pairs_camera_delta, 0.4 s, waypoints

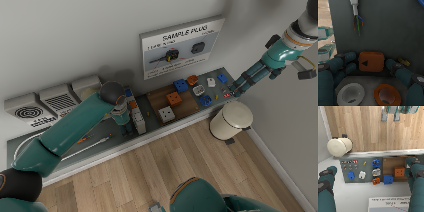R 292 -71 468, -4 48 88, -92 34 -22, 126, tips 0 -75 146, 12 74 147, -12 74 147. L -145 77 653, -5 48 87, -39 -82 43, 56, tips 0 37 146, 12 -36 147, -12 -36 147. Base. Camera 633, 5 -48 -88

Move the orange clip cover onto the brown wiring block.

R: position x=+0 y=+0 z=+0 thumb thumb_x=+0 thumb_y=+0 thumb_z=+0 | L: position x=+0 y=+1 z=+2 rotation rx=+0.3 ry=-0.1 rz=+0.1 grip=-27 thumb thumb_x=+0 thumb_y=-19 thumb_z=-4 index index_x=+0 index_y=+16 index_z=-2 middle middle_x=+0 middle_y=+16 middle_z=-2
